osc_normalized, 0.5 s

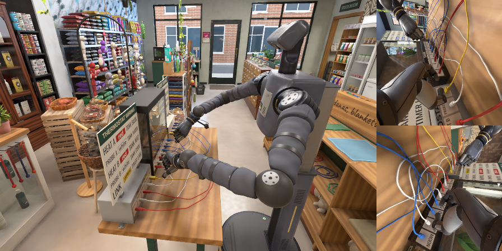R 578 -97 971, 70 -9 -71, 5 100 -8, 11, tips 18 29 106, 18 66 108, 7 43 71, -10 41 61, -22 40 55. L 582 211 968, 70 2 -71, -3 100 0, 12, tips 18 -28 107, 18 -66 108, 6 -43 71, -10 -40 61, -22 -40 55. Base. Camera 387 901 1526, 10 -91 -41, -99 -11 0

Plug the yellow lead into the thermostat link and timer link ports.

[-0.542, -0.445, 0.034, 0.110, 0.091, -0.449, 0.76, 0.000, 0.000, 0.000, 0.000, 0.000, 0.000, 0.000, 0.003, 0.006, 0.001, 0.001, 0.014, -0.003, 0.001, 0.009, -0.559, 0.033, 0.047, -0.027, 0.117, 0.459, 0.75, 0.000, 0.000, 0.000, 0.000, 0.000, 0.000, 0.000, -0.003, 0.006, 0.001, 0.001, 0.014, -0.003, -0.001, 0.009, 0.000, 0.000, 0.000]
